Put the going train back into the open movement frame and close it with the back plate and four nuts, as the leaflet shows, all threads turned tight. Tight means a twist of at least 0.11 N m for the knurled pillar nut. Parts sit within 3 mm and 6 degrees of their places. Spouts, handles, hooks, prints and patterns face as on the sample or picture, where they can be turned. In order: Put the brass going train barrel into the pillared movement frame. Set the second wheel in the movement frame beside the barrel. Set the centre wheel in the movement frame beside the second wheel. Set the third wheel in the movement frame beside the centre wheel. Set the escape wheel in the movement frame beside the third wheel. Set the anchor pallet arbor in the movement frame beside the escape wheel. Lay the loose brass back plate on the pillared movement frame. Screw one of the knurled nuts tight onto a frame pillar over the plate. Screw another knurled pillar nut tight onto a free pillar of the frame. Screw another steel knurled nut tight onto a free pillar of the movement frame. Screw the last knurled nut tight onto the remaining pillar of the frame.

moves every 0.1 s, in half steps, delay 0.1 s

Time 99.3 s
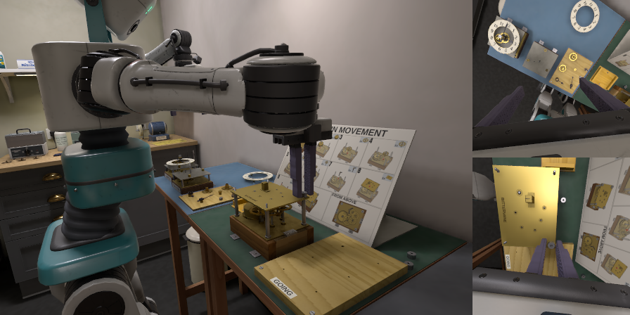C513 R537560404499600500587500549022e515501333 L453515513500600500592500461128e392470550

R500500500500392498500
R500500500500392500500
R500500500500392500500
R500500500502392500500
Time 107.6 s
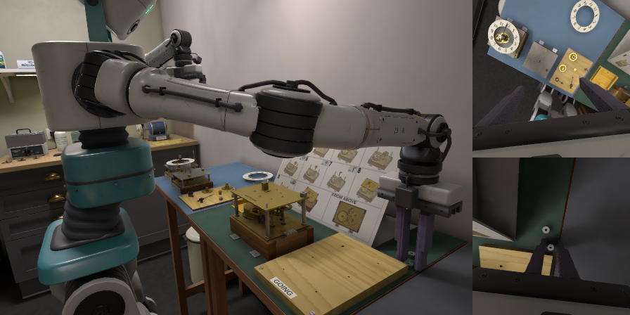C513 R584590375500600500550500413024e517510342 L453515513500600500592500461128e392470550

R500502500
R500502500500500500476
hold
hold
hold
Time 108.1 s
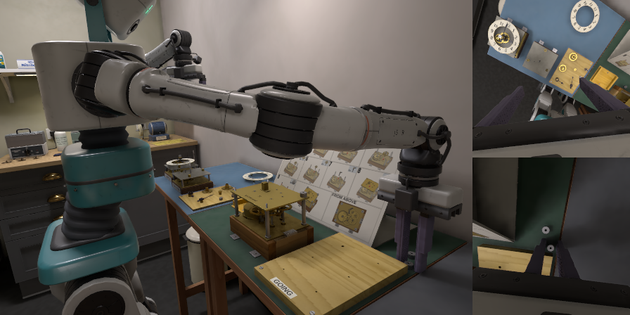C513 R584590375500600500550500413024e517511343 L453515513500600500592500461128e392470550

hold
hold
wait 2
R500486500
R500468500
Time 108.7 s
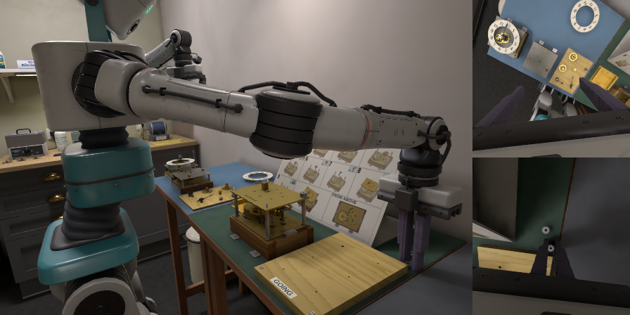C513 R584590375499600500550500413013e517511343 L453515513500600500592500461128e392470550

R500440500
R500416502e502462487
R498400500500496500500
R492396502500490500500
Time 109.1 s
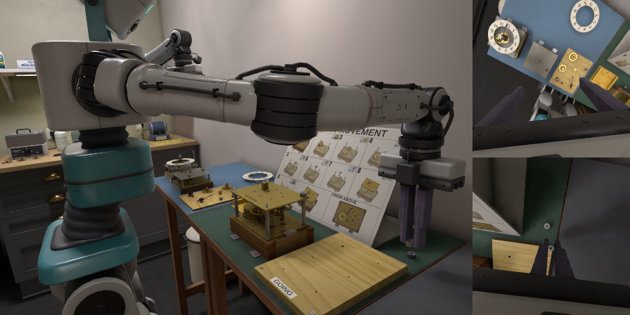C513 R584575375500600500550500414013e517506340 L453515513500600500592500461128e392470550

R478400502500468500500
R463408507500442502500
R451432510498424502500
R445458511498414502500
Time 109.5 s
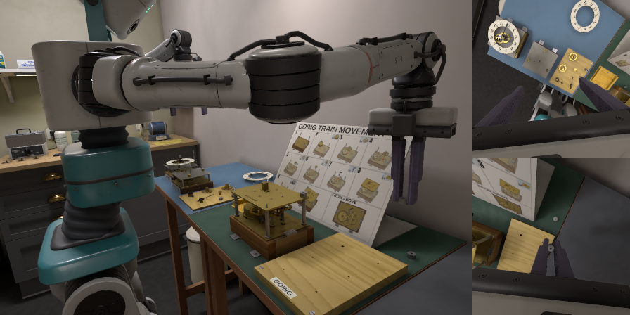C513 R578554376500600500575500434013e516498335 L453515513500600500592500461128e392470550

R443478511500410502500
R443490511502410502500e481492467
R441498512500410502500e482492471
R441498512500410502500
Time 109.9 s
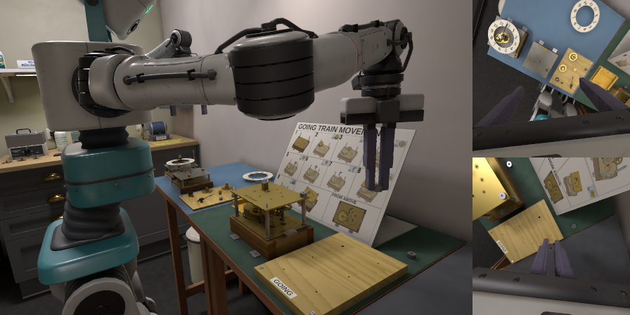C513 R565549379500600500600500497013e512496329 L453515513500600500592500461128e392470550

R443500511500410502500
R443502511500410502500
R443500511500410500500
R441500512500410500500
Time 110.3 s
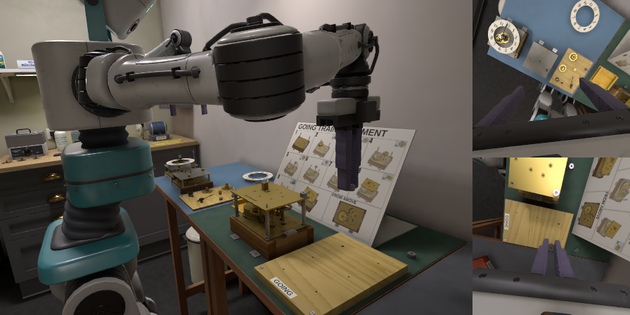C513 R552549381500600500578500562013e509496323 L453515513500600500592500461128e392470550

R441500512500410502500
R443500511500410502500
R443500511500410502500
R443500509500410502500
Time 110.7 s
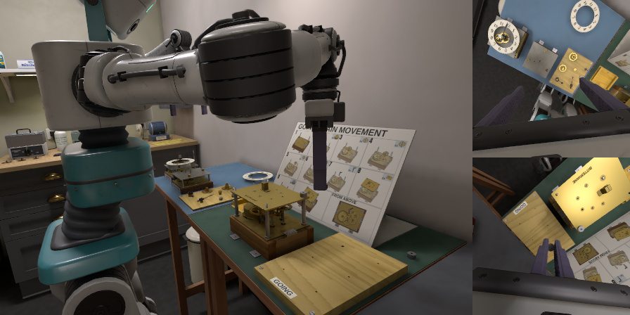C513 R539549384501600500520500598013e505496319 L453515513500600500592500461128e392470550

R443500511500410502500e491492487
R443500511500410502500
R443498511500410502500
R441500512500410502500
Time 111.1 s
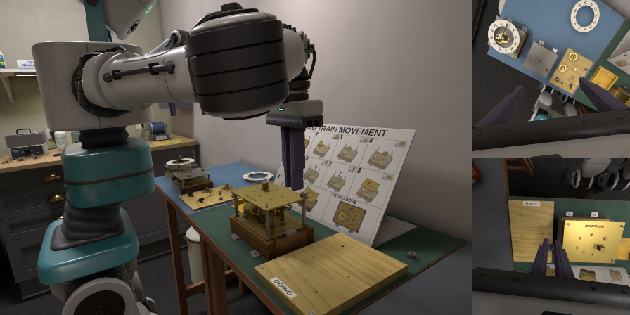C513 R527549387500600500452500588013e503495317 L453515513500600500592500461128e392470550

R443504509500412500500
R449510508500418500500
R465516507500444502500
R481520506500470502500
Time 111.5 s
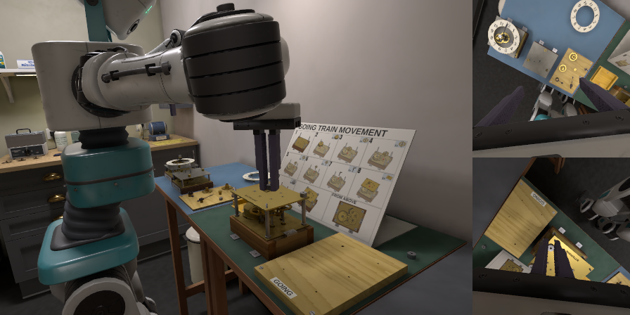C513 R515551389501600500409501542013e502495316 L453515513500600500592500461128e392470550

R492514502
R498506500
hold
hold
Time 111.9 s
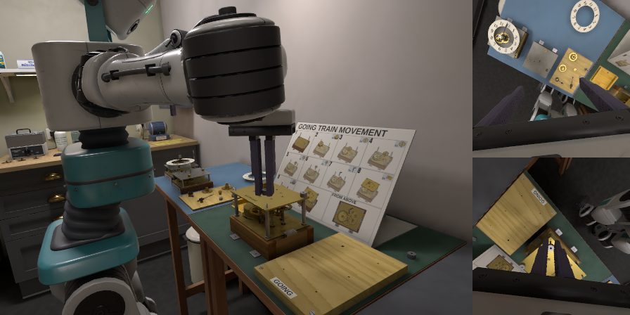C513 R513553390500600500406500535013e502496316 L453515513500600500592500461128e392470550

R502510500
R502520500
R502524500
R500522500
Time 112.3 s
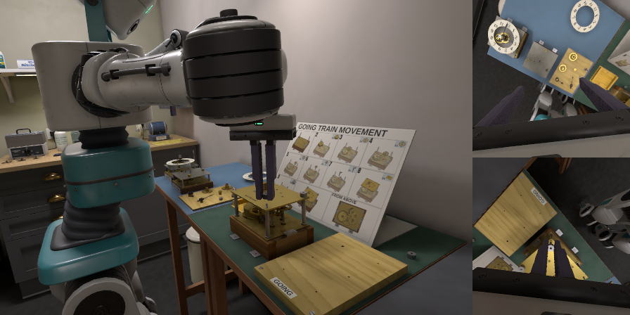C513 R513556390500600500406500535013e502496316 L453515513500600500592500461128e392470550

R500516500
R500512500
R500510500
R500508500
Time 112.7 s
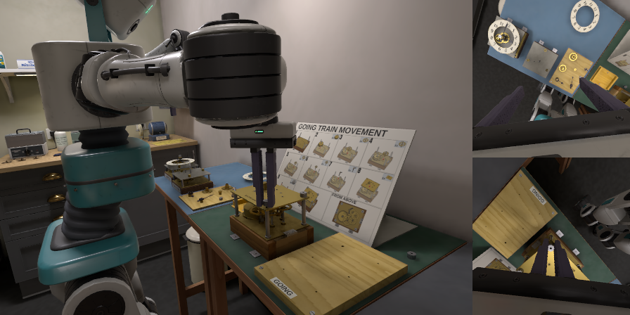C513 R513560390500600500406500535013e502497316 L453515513500600500592500461128e392470550

hold
hold
R500502500500510500500
R500502500500520500500
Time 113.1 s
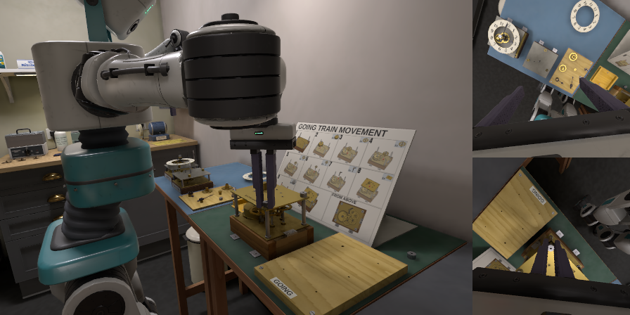C513 R513560390500600500407500536013e502497316 L453515513500600500592500461128e392470550

R500502500500526500500
R500502500500530500500
R500502500500530500500
R500502500500530500500
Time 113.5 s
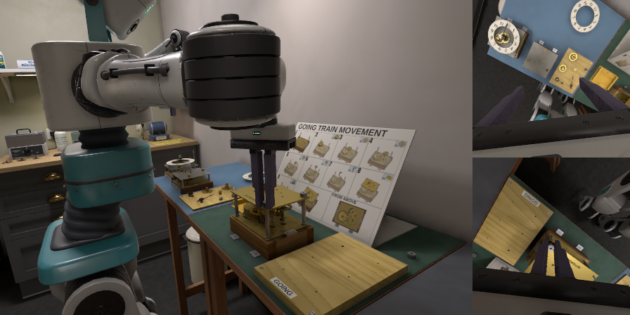C513 R513560390500600500416500554013e502497316 L453515513500600500592500461128e392470550

R500502500500528500500
R500502500500524500500
R500502500500516500500
hold
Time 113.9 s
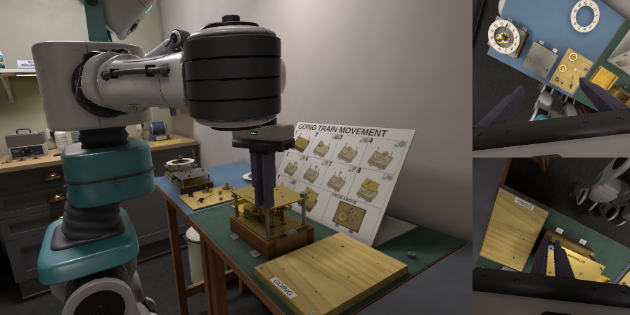C513 R513560390500600500428500569013e502497316 L453515513500600500592500461128e392470550

hold
R500502500500500500510
R500502500500500500509
hold
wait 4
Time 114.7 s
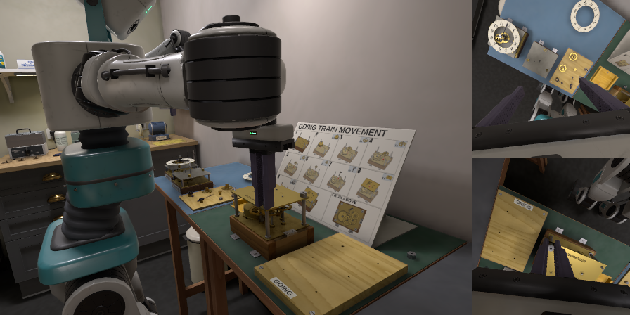C513 R513560390500600500428500570015e502497316 L453515513500600500592500461128e392470550

hold
R500500500500498500500
R502500502500488500500
R502500502500478500500
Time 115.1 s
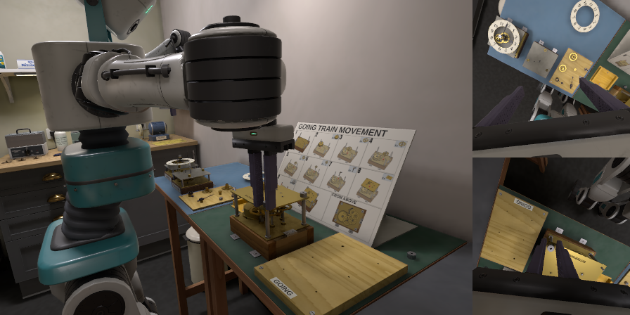C513 R513560390500600500427500568022e502497316 L453515513500600500592500461128e392470550

R503500504500472500500
R503498504500470500500e502496500
R503498504500468500500
R503500504500468500500
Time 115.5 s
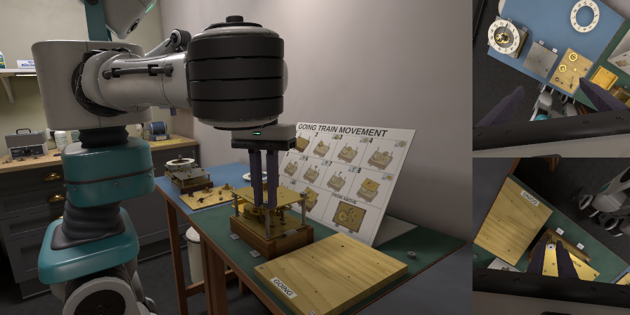C513 R514560391500600500414500551022e502497316 L453515513500600500592500461128e392470550

R502500502500470500500
R502500502500474500500
R500500502500486500500
hold
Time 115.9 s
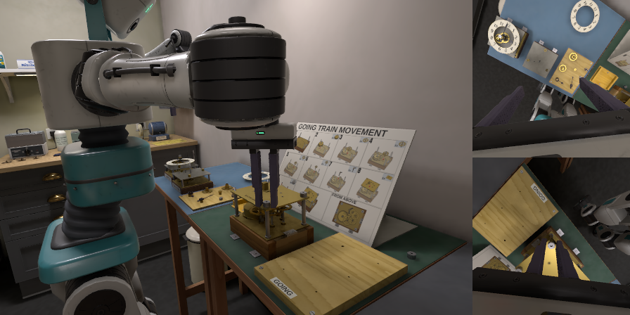C513 R514560391500600500405500532022e503497317 L453515513500600500592500461128e392470550

hold
R500500500500500500478
hold
hold
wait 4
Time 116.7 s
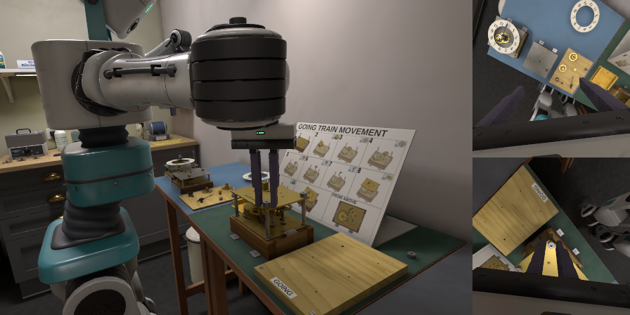C513 R514560391500600500405500531020e503497317 L453515513500600500592500461128e392470550

hold
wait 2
R500500500500524500500
R500500500500568500500
R500500500500598500500
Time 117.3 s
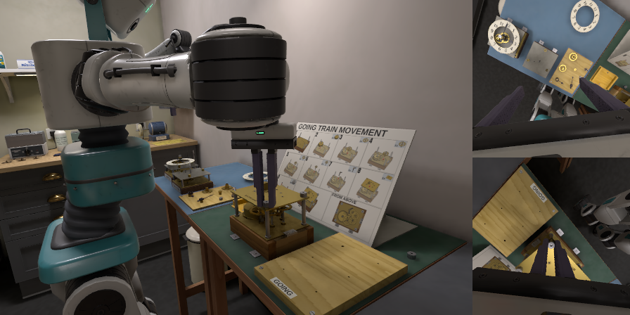C513 R514560391500600500408500538014e503498317 L453515513500600500592500461128e392470550

R500500500500606500500
R500500500500608500500e499496496
R500500500500608500500
R500500500500608500500
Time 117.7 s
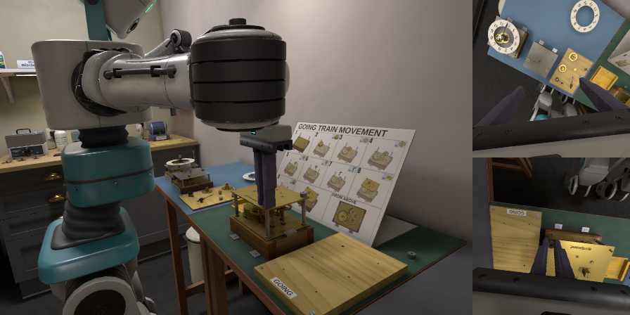C513 R514560391500600500462500592014e503497317 L453515513500600500592500461128e392470550

R500500500500608500500
R500500500500608500500
R500500500500608500500
R500500500500608500500e500496498
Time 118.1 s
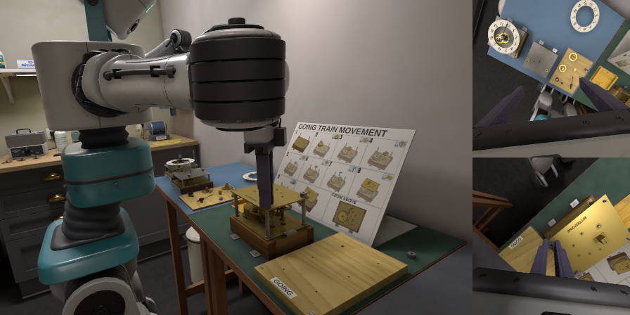C513 R514560391500600500542500591014e503498317 L453515513500600500592500461128e392470550

R500502500500608500500
R500502500500608500500
R500502500500608500500
R500502500500608500500
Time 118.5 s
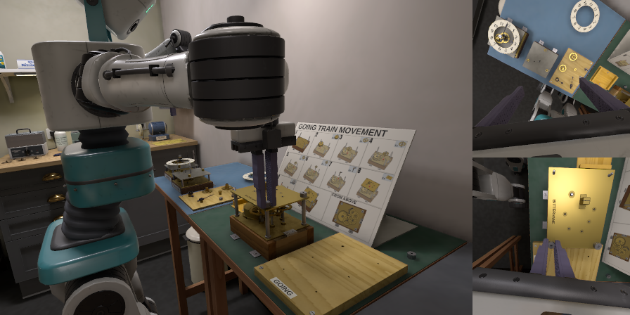C513 R514560391500600500595500530014e503497317 L453515513500600500592500461128e392470550

R500502500500608500500
R500502500500608500500
R500502500500608500500e503492504
R500502500500608502500
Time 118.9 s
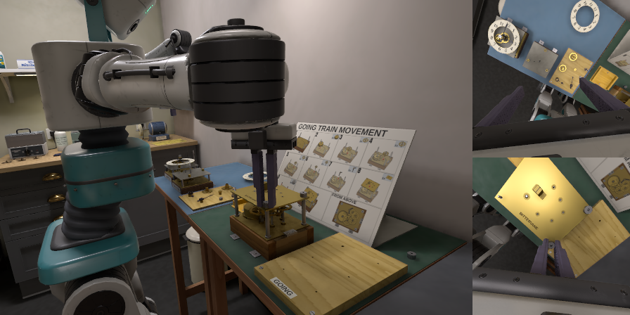C513 R514560391500600500587500450014e503498317 L453515513500600500592500461128e392470550

R500502500500608502500
R500502500500608500500
R500502500500608500500
R500502500500608502500
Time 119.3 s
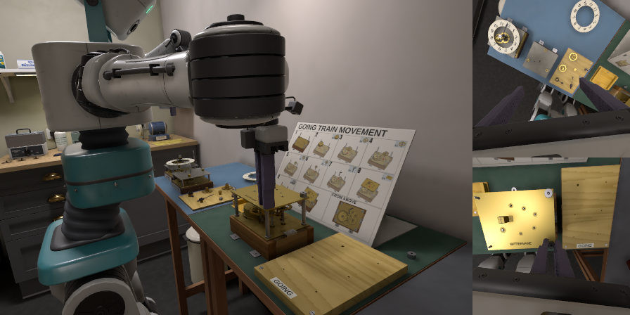C513 R514560391500600500522500402014e503497317 L453515513500600500592500461128e392470550

R500502500500608500500
R500502500500608500500
R500502500500608500500
R500502500500608500510
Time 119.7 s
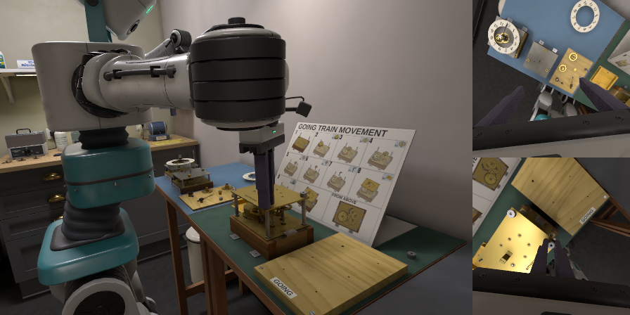C513 R514560391500600500443500418014e503498317 L453515513500600500592500461128e392470550

R500502500500608500508
R500502500500582500500
R500502500500538500500
R500500500500510500500
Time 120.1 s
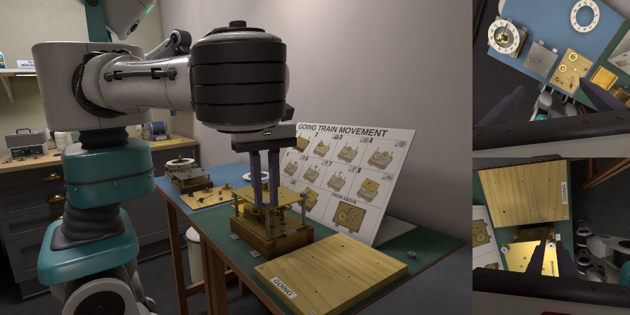C513 R514561391500600500402500482024e503498317 L453515513500600500592500461128e392470550

hold
hold
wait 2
R500500500500454500500e500492498
R500500500500408500500
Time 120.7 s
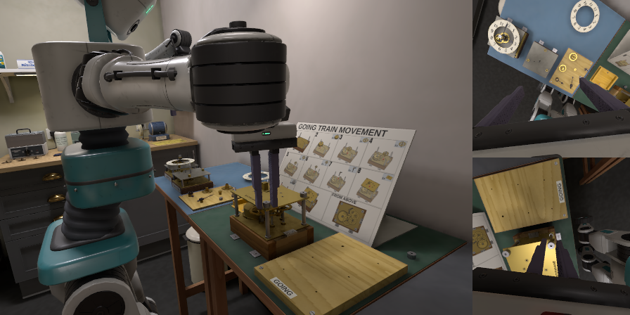C513 R514561391500600500401500483022e503498317 L453515513500600500592500461128e392470550

R500500500500394500500
R500500500500392500500
R500500500500392500500
R500500500500392500500
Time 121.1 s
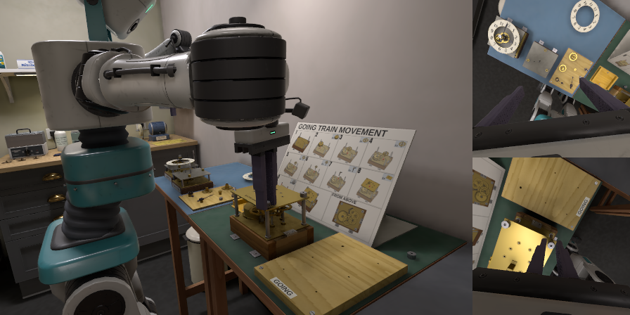C513 R514561391500600500440500420022e503497317 L453515513500600500592500461128e392470550

R500500500500392500500
R500500500500392500500
R500500500500392500500
R500500500500392500500
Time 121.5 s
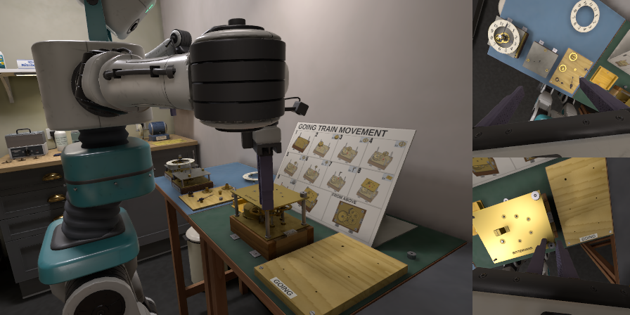C513 R514560391500600500518500402022e503498317 L453515513500600500592500461128e392470550

R500500500500392500500e503492504
R500498500500392500500
R502498500500392500500
R500500498500392500500
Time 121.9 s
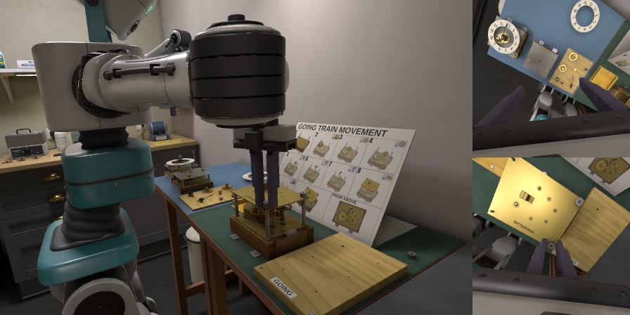C513 R514560391500600500585500447022e503497317 L453515513500600500592500461128e392470550

R500500500500392500500
R500500500500392500500
R500500500500392500500
R500500500500392498500
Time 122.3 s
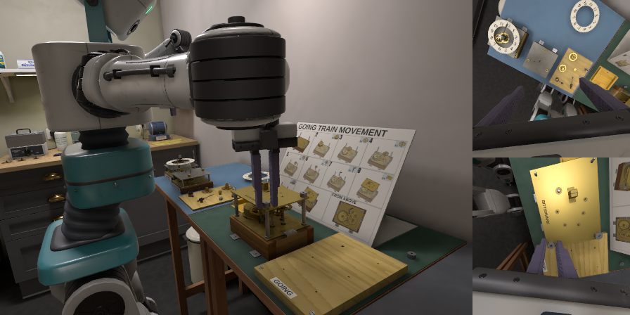C513 R514560391500600500596500527022e503497317 L453515513500600500592500461128e392470550

R500500500500392498500
R500500500500392500500
R500500500500394502500
R500500500500394500500e500492498
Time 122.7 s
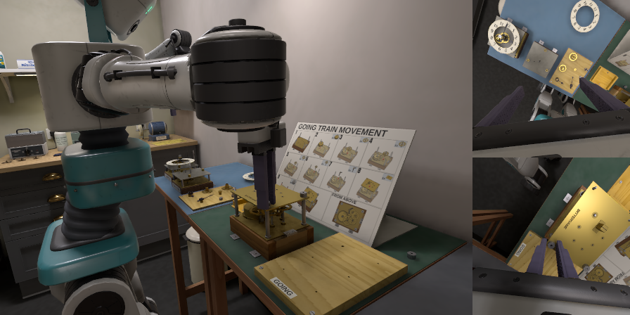C513 R514560391500600500536500593022e503498317 L453515513500600500592500461128e392470550

R500500500502392500500
R500498500502392500500
R500500500500392500500
R500500500500392500478
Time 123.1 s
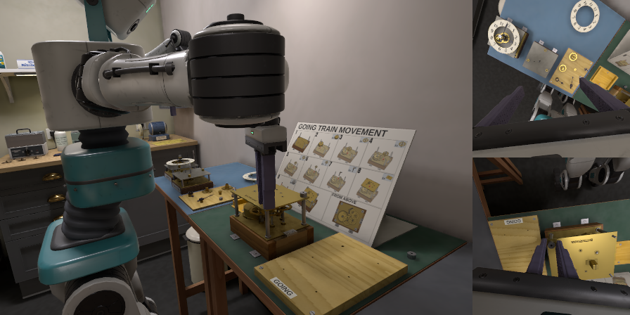C513 R514560391500600500466500594022e503497317 L453515513500600500592500461128e392470550

R500500500500392500500
R500500500500400500500
R500500500500446500500
R500500500500500500500
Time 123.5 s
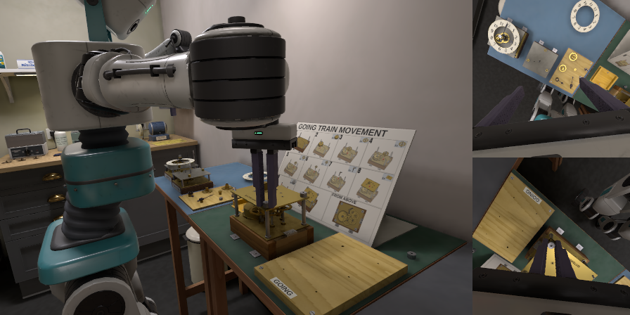C513 R514560391500600500407500536014e503497317 L453515513500600500592500461128e392470550

R500500500500552500500
R500500500500590500500
R500500500500604500500
R500500500500606500500e500494498
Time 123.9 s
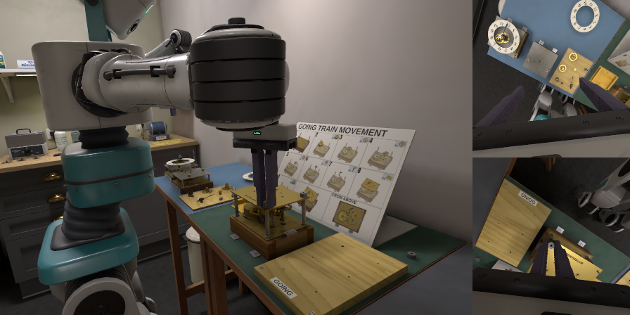C513 R514560391500600500426500567014e503498317 L453515513500600500592500461128e392470550

R500500500500606500500
R500500500500606500500
R500500500500608500500
R500500500500608500500
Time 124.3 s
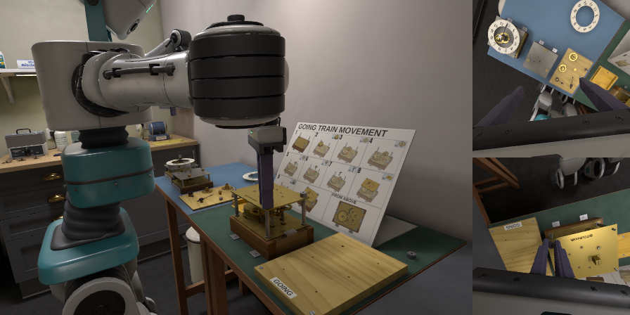C513 R514560391500600500508500600014e503497317 L453515513500600500592500461128e392470550

R500500500500606500500
R500500500500606500500
R500500500500606500500
R500500500500606500500
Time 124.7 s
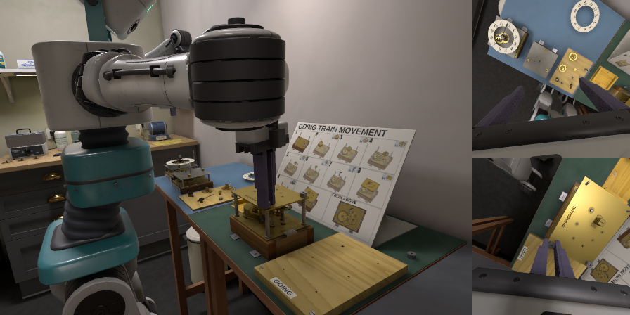C513 R514560391500600500578500563014e503498317 L453515513500600500592500461128e392470550

R500500500500606500500e500496498
R500500500500608500500
R500500500500608500500
R500500500500606500500
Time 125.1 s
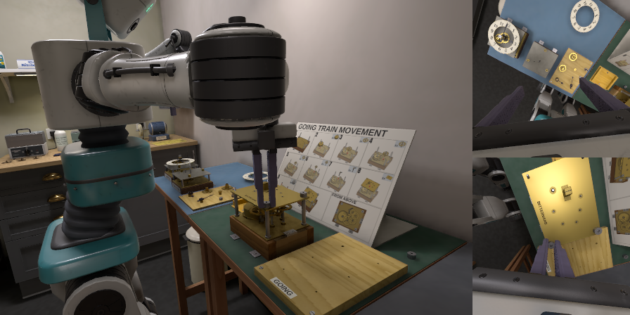C513 R514560391500600500600500496014e503497317 L453515513500600500592500461128e392470550

R500500500500606500500
R500500500500606502500
R500500500500606500500e502494502
R500500500500606500500
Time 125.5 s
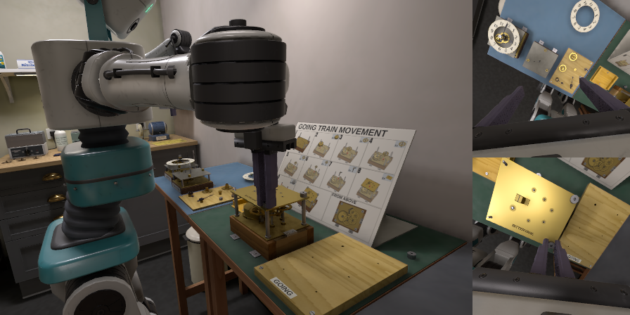C513 R514560391500600500566500424014e503498317 L453515513500600500592500461128e392470550

R500500500500608500500
R500500500500608500500
R500500500500606500500
R500500500500606500500
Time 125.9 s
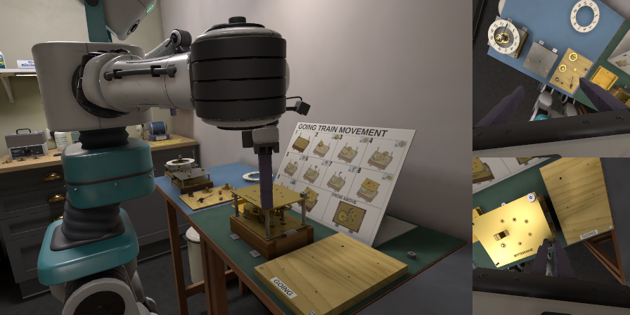C513 R514560391500600500489500401014e503497317 L453515513500600500592500461128e392470550

R500500500500606500500
R500500500500606500510
R500500500500608500508
R500500500500600500500
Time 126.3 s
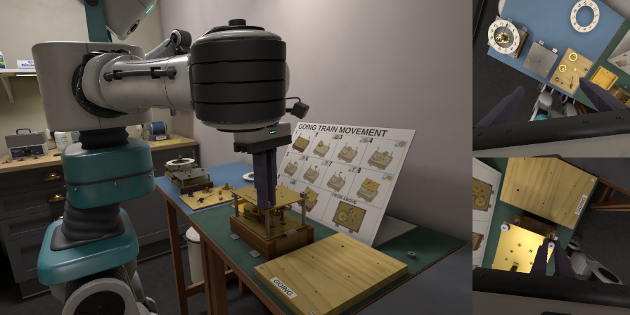C513 R514560391500600500420500439014e503498317 L453515513500600500592500461128e392470550

R500500500500560500500
R500500500500520500500
hold
hold
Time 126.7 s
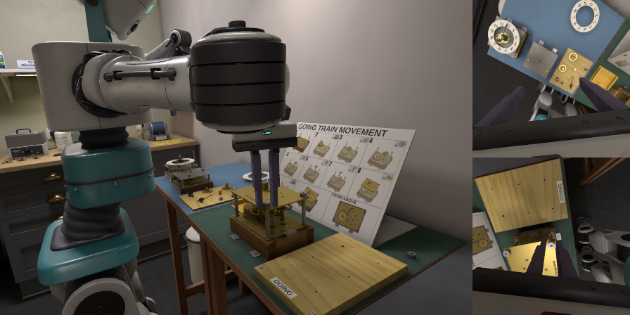C513 R514560391500600500401500483022e503498317 L453515513500600500592500461128e392470550

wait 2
R500500500500454500500e500494498
R500500500500408500500
R500500500500394500500
R500500500500392500500
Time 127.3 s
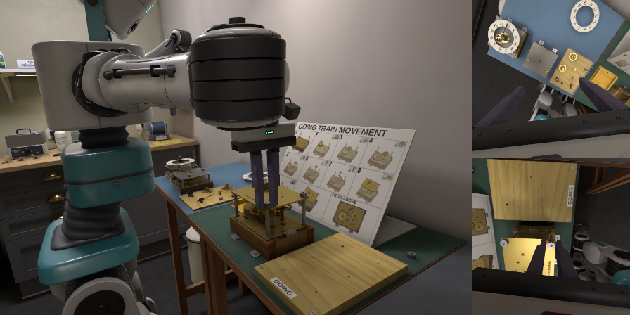C513 R514560391500600500413500451022e503497317 L453515513500600500592500461128e392470550

R500500500500392500500
R500500500500392500500
R500500500500392500500
R500500500500392500500e500496498
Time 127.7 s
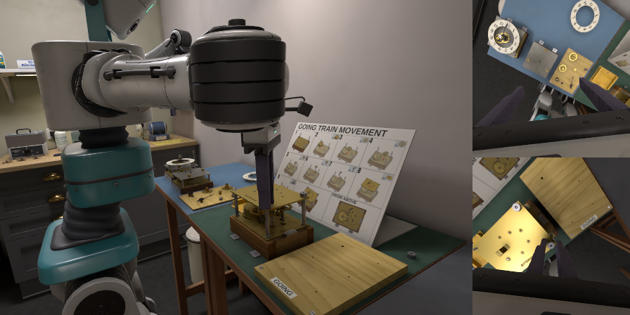C513 R514560391500600500477500403022e503498317 L453515513500600500592500461128e392470550

R500500500500392500500
R500498500500392500500
R500500500500392500500
R500500500500392500500
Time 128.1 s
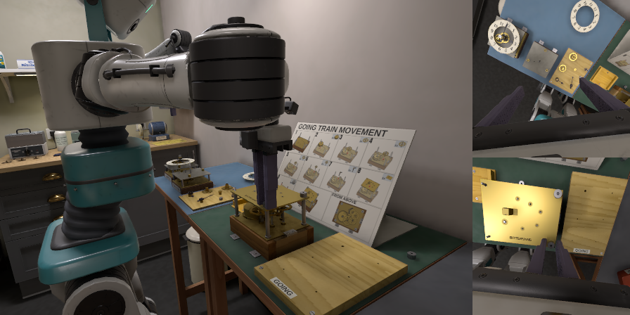C513 R514560391500600500556500417022e503498317 L453515513500600500592500461128e392470550

R500500500500392500500
R500500500500394500500
R500500500500394500500e503492504
R500500500500392500500
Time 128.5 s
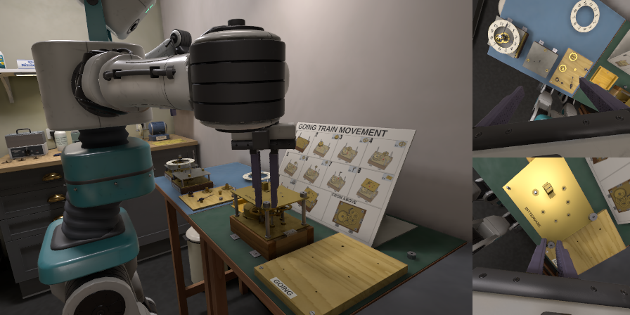C513 R514560391500600500599500485022e503498317 L453515513500600500592500461128e392470550

R500498500500392500500
R500500500500392500500
R500500500502392500500
R500500500502392500500
